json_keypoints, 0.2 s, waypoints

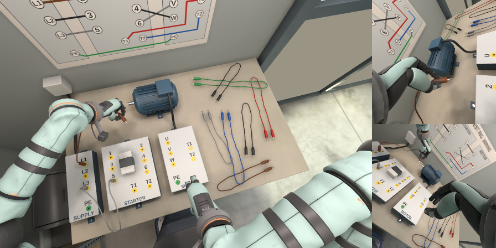R 305 -29 296, 0 1 -100, 100 0 0, 19, tips 13 24 104, 18 55 105, 3 55 105. L 617 137 178, -5 -6 -100, -74 68 -1, 0, tips 10 -31 104, 14 -49 105, 6 -37 53. Base. Camera 336 12 781, 31 -14 -94, -26 -96 6
{"right": {"points": [305.0, -29.6, 416.3, 285.7, -28.7, 296.3, 324.7, -28.9, 296.4], "thumb": [12.9, 23.5, 104.3], "index": [17.7, 54.9, 105.3], "middle": [3.5, 55.4, 105.3]}, "left": {"points": [622.8, 144.3, 297.8, 609.6, 143.5, 178.1, 624.3, 130.0, 178.3], "thumb": [10.4, -30.9, 103.7], "index": [14.4, -49.2, 105.2], "middle": [5.7, -37.4, 52.7]}, "base": [0.0, 0.0, 0.000]}

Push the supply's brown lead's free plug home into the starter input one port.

{"right": {"points": [305.2, -28.4, 416.4, 285.1, -28.2, 296.5, 324.8, -28.1, 296.4], "thumb": [12.7, 22.8, 104.7], "index": [17.7, 55.2, 105.7], "middle": [3.5, 55.6, 105.4]}, "left": {"points": [569.5, 145.9, 343.6, 586.5, 164.9, 225.9, 595.4, 147.0, 226.0], "thumb": [17.1, -46.7, 97.6], "index": [16.1, -33.6, 98.5], "middle": [5.7, -37.9, 52.2]}, "base": [0.6, 0.6, 0.001]}
